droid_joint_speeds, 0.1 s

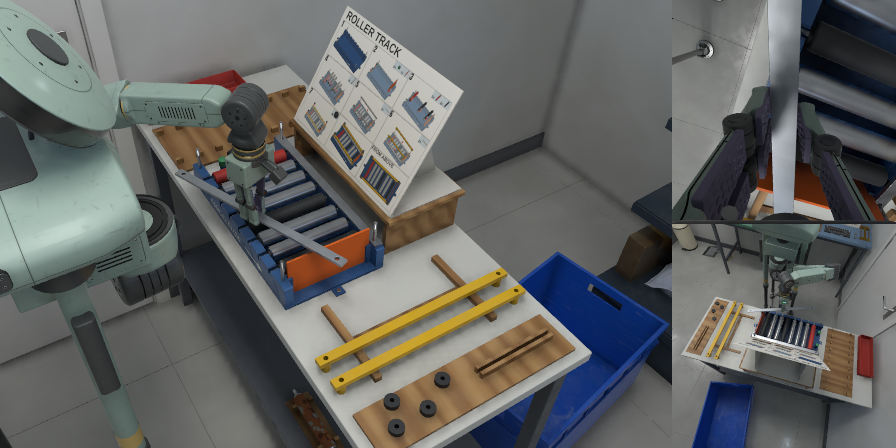R joints -94 104 60 137 58 99 19, 484 101 150, 0 0 -100, 93 37 0, 20. Torso joints 618. Base. Camera 86 -857 1076, 38 62 -68, 86 -52 1

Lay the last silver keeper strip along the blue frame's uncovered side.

[-0.53, 0.05, 0.04, -0.07, -0.01, -0.01, 1.29, 0.93, -0.005, 0.000, 0.000, 0.00]
